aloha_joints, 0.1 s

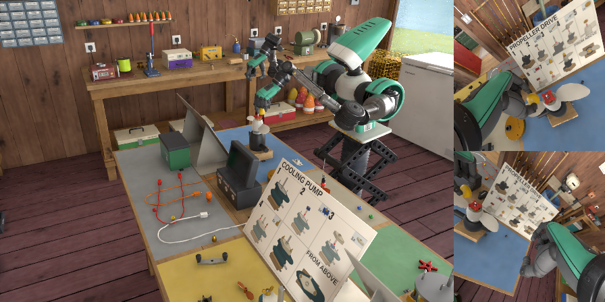R joints 98 56 -46 111 74 -105 44, 495 -233 1142, -1 0 -100, 100 2 -1, 25, tips 16 19 107, 17 75 108, 6 44 74, -10 40 66, -21 39 59. L joints 99 22 -62 91 58 -94 64, 580 1 1077, 0 -15 -99, -100 -1 0, 12, tips 15 -28 124, 15 -65 125, 7 -45 63, -10 -43 56, -22 -42 51. Torso joints 198. Base. Camera 1311 1342 1657, -34 -82 -46, -92 39 -1
[1.732, 0.385, -1.090, 1.595, 1.014, -1.644, 1.114, 0.13, 0.015, -0.028, 0.124, 0.015, -0.065, 0.125, 0.007, -0.045, 0.063, -0.010, -0.043, 0.056, -0.022, -0.042, 0.051, 1.714, 0.984, -0.811, 1.940, 1.297, -1.837, 0.764, 0.26, 0.016, 0.019, 0.107, 0.017, 0.075, 0.108, 0.006, 0.044, 0.074, -0.010, 0.040, 0.066, -0.021, 0.039, 0.059, 0.198, 0.000, 0.000, 0.000]

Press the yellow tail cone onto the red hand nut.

[1.732, 0.385, -1.090, 1.595, 1.015, -1.644, 1.114, 0.00, 0.016, -0.042, 0.120, 0.017, -0.052, 0.121, 0.007, -0.044, 0.063, -0.010, -0.043, 0.056, -0.021, -0.042, 0.051, 1.714, 0.984, -0.811, 1.939, 1.297, -1.837, 0.763, 0.26, 0.016, 0.019, 0.107, 0.017, 0.075, 0.108, 0.006, 0.044, 0.074, -0.010, 0.040, 0.066, -0.021, 0.039, 0.059, 0.198, 0.000, 0.000, 0.000]
